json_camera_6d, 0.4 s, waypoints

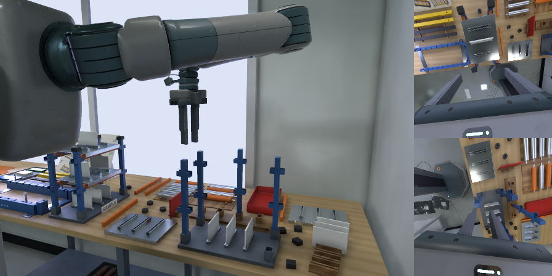R -58 6 940, 1 99 17, 66 -13 74, 37. L -595 -158 1150, 1 99 16, 94 5 -35, 128. Base. Camera 1342, 0 -99 -17
{"right": {"position": [-0.058, 0.006, 0.940], "rotation": [-0.750, -0.104, 0.653, 0.661, -0.132, 0.738], "gripper": 0.037}, "left": {"position": [-0.595, -0.158, 1.150], "rotation": [0.350, -0.156, 0.924, 0.937, 0.052, -0.346], "gripper": 0.128}, "base": [0.000, 0.000, 0.000]}

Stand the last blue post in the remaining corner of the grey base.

{"right": {"position": [-0.003, -0.030, 0.978], "rotation": [-0.055, -0.162, 0.985, 0.998, -0.013, 0.054], "gripper": 0.037}, "left": {"position": [-0.594, -0.158, 1.150], "rotation": [0.350, -0.155, 0.924, 0.937, 0.053, -0.346], "gripper": 0.128}, "base": [0.000, 0.000, 0.000]}
